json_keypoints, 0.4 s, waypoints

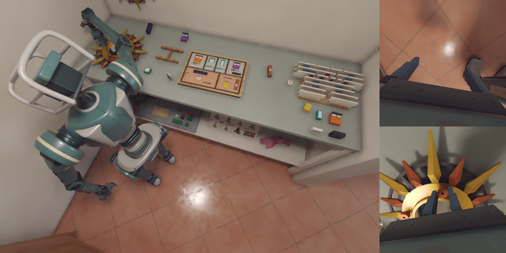R 570 -466 875, 1 1 -100, 57 -82 0, 26. L 96 375 295, -1 1 -100, 0 -100 -1, 110. Base. Camera -559 97 1796, 25 -32 -91, -85 -53 -5
{"right": {"points": [568.8, -467.4, 995.3, 557.0, -447.6, 875.3, 582.9, -485.3, 875.3]}, "left": {"points": [96.4, 373.6, 414.5, 95.6, 309.8, 293.9, 95.5, 439.8, 295.2]}, "base": [0.0, 0.0, 0.000]}

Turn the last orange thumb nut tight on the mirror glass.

{"right": {"points": [568.4, -468.5, 995.3, 560.8, -438.7, 875.4, 577.0, -497.2, 875.2]}, "left": {"points": [96.4, 373.5, 414.7, 95.6, 309.8, 294.0, 95.4, 439.8, 295.4]}}
